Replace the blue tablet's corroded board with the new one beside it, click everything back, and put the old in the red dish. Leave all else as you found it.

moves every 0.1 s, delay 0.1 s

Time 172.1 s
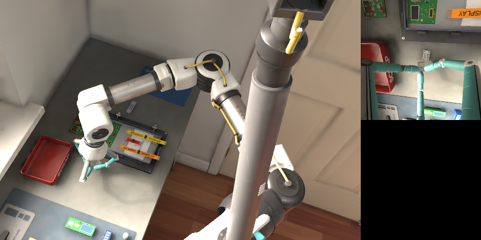C556 R458811400489599498570507429009t500488667i513509669m494503665e546725440

R511498552500488500500
R510499550501489500500
R508501539501491500500
R505503528501494500500
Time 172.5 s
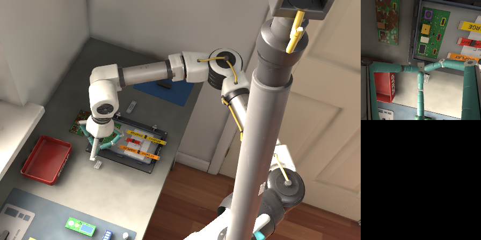C556 R462810421489599496580507441009t500488667i513509669m494503665e557727444

R503505514
R501506506
R500504500501499500500
Rt500504498i495493495
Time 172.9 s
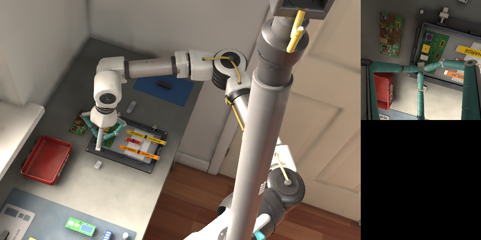C556 R463812426489599496582507444009t500488667i513509669m494503665e558728445

hold
R500499498500500500500
hold
R500499499500502500500
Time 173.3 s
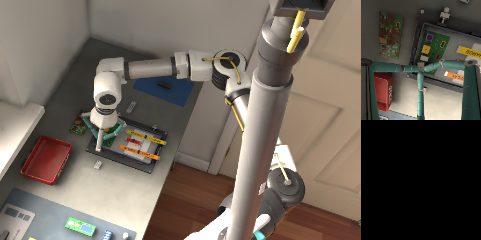C556 R463813426489599496583507444009t500487668i512508668m494503665e558728445

R499501499500512500500
R497503498500523500500
R497504497500526500500
R497503497500522500500
